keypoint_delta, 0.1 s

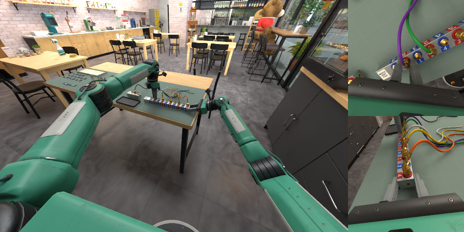R 99 452 623, -86 38 33, 35 0 94, 35. L -135 423 717, 0 100 -1, 48 -1 -88, 16. Camera 472, 0 64 77, 100 0 0

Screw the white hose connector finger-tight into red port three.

R500500500503501510496501490 L499500500513501489490501510
